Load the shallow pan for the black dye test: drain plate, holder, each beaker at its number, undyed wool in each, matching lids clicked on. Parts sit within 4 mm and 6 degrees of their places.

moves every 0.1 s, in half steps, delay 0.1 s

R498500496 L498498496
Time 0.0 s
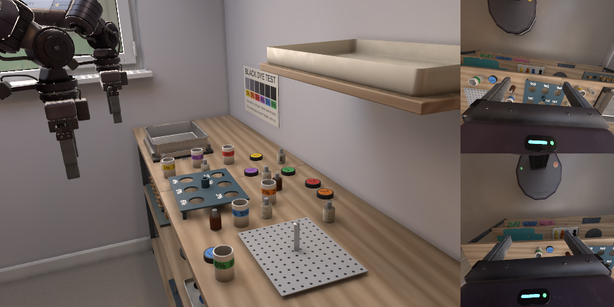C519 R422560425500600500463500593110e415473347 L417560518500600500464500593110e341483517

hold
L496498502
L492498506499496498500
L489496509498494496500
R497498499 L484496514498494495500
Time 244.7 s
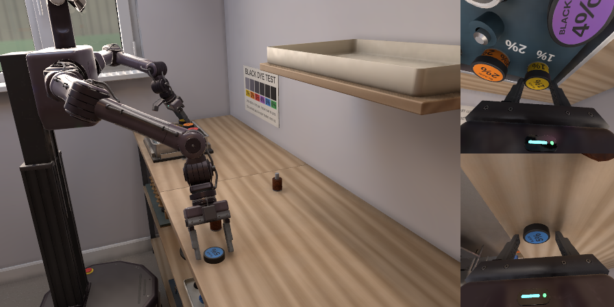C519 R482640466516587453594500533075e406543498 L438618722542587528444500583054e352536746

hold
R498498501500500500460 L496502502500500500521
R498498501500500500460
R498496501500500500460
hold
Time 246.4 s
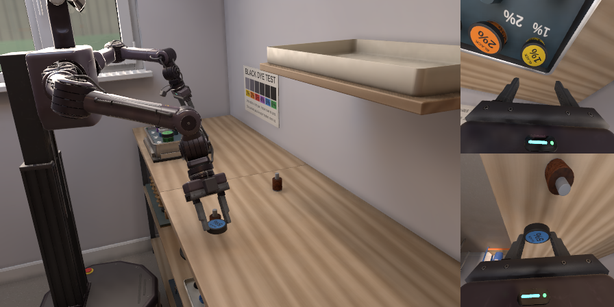C519 R485626478525586456587500549053e399539494 L444608729530593520444500583075e357533745

R508470600500470500500 L550500565483500525500e590474470
R506474594500470500500 L544500559484498523500e595468459
R504478591503472501500 L540500554488498521500e602468445
R505478597503472501500 L534498546490500518500e600484439
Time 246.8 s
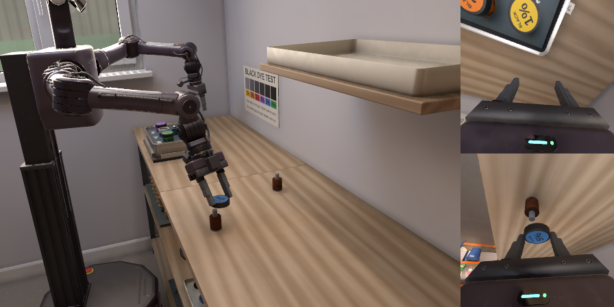C519 R487619502535586464571500570053e399538494 L457609745508600505444500583075e376527739

R503480604500470500500 L527496536492500512500e585500441
R499482608500468500500 L512498521
R497482609500466500500 L501498506498498501500
R492480609500466500500 L494498501
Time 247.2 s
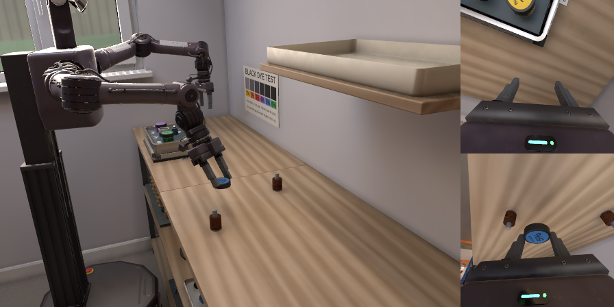C519 R488615526542587474552500585053e403537496 L462608751500600500444500583075e392525729

R492484607500468500500e538486526
R491486610502468499500e539484528
R489486611502466499500
R485488608500466500500
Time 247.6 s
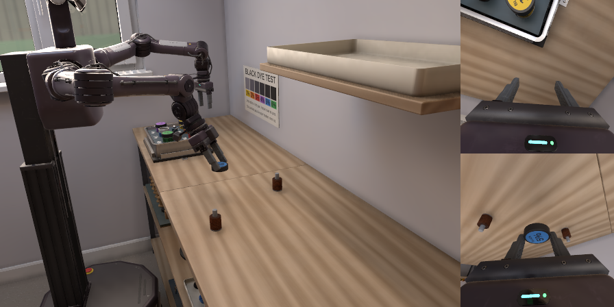C519 R486611550548586485529500596053e410535501 L462608752500600500444500583075e392525729

R480488606501466502500
R476488607501466502500e540490539
R474490606500466500500e542488544
R471490605502466499500e540492545
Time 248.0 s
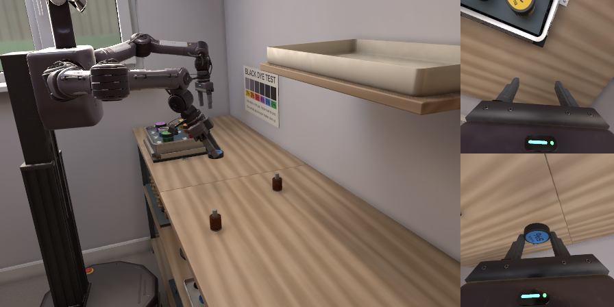C519 R482609575550587498503500600053e418533508 L462608752500600500444500583075e392525729

R467492605502466499500e535494543
R464492604500466500500e535494548
R463490602500466500500e535492552
R458492600500466500500
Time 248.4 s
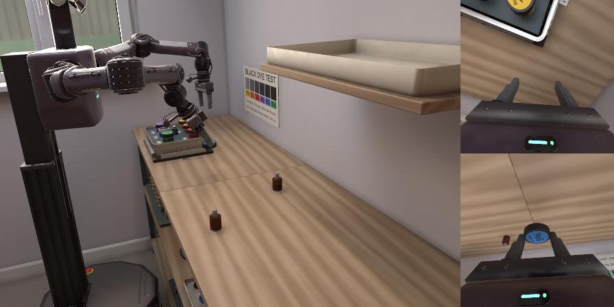C519 R475607599549587511476500597053e426531518 L462608752500600500444500583075e392525729

R453494600502468499500
R451496599502468499500
R450494598501466502500e527494565
R446496595501466502500e524492566
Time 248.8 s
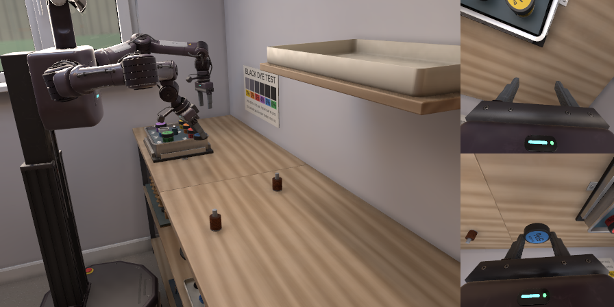C519 R465606621544587524452500588053e433531531 L462608752500600500444500583075e392525729

R446496593502468499500
R441496593502468499500
R439496589500466500500
R437498588500466500500e510498570
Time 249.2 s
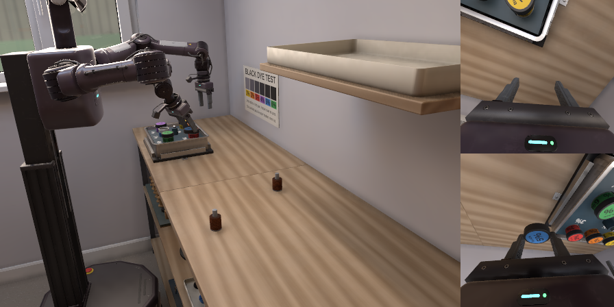C519 R452606643537587534432500573053e438530546 L462609752500600500444500583075e392525729

R437498588502468499500
R434500587500468500500
R432502588501468502500
R433502585503468501500e495506575
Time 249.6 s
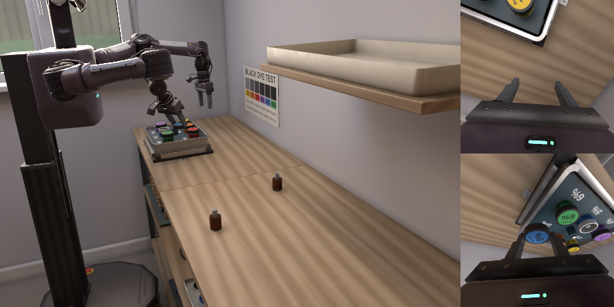C519 R438606663527587542415500553053e440530562 L462608752500600500444500583075e392525729

R433504583502468499500e490504575
R433506583500468500500e485510579
R435510580500470500500e482514576
R446516569502474499500e482512561
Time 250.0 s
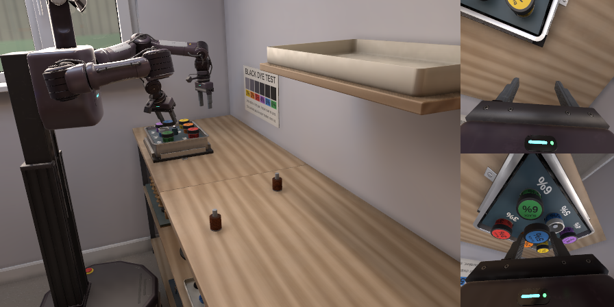C519 R423608683515587547405500531053e437531579 L462608752500600500444500583075e392525729

R461520549502480499500
R479514523500490500500
hold
R500500496
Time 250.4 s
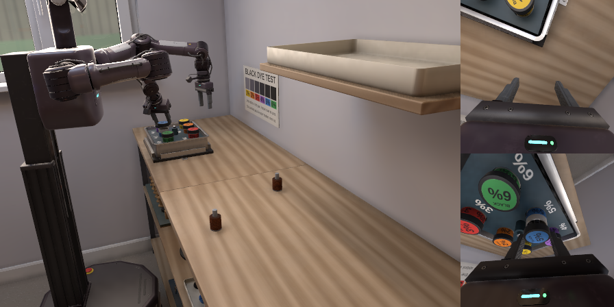C519 R416611692510587549402500519053e434534590 L462608752500600500444500583075e392525729

hold
R498500496
hold
hold
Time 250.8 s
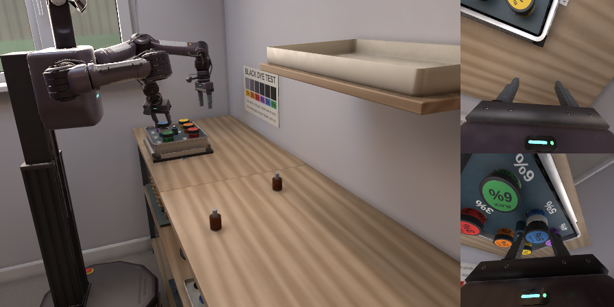C519 R416611692510587549402500519053e434534590 L462608752500600500444500583075e392525729

hold
R498498495 L496496495
R499498494 L495496494
hold
R498498496 L498498495
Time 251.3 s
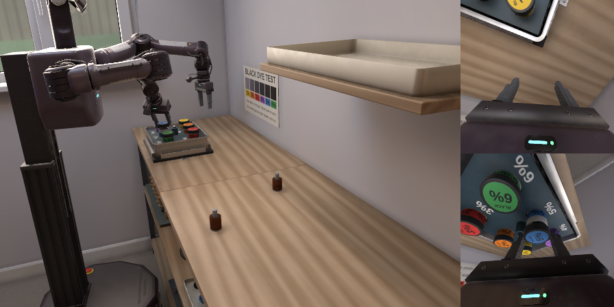C519 R416611692510587549402500519053e434534589 L462608752500600500444500583075e391525729

hold
hold
R497504499
R496510502
R496522502
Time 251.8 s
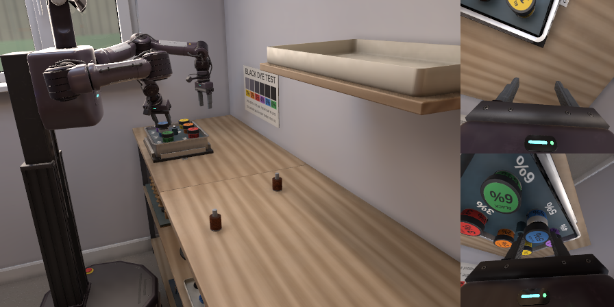C519 R416612692510587549402500519053e434534590 L462608751500600500444500583075e392525729

R497530499
R499528498
R498522496
R498520496
